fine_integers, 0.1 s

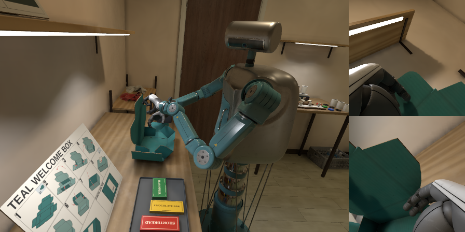R 479 -163 102, -9 98 -19, 94 2 -33, 64, tips 15 7 125, 21 86 125, 4 87 126. L 528 -77 233, 63 -42 -65, -54 36 -76, 26, tips 15 -19 125, 15 -75 126, 6 -44 74. Base. Camera 325 945 611, 4 -93 -38, -99 -7 7
47860,-16257,10246,-14527,-11260,-8134,6413,1462,710,12471,2067,8585,12527,402,8662,12584,52817,-7725,23319,-11907,22413,-10326,2555,1539,-1902,12455,1512,-7525,12581,640,-4389,7444,0,0,0

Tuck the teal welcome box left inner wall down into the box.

47802,-16374,8971,-14639,-10942,-7750,7109,1471,723,12473,2062,8603,12527,-598,10137,12432,47792,-7925,22321,-11447,23385,-9431,2532,1523,-1941,12455,1492,-7498,12584,638,-4400,7446,0,-4,-2
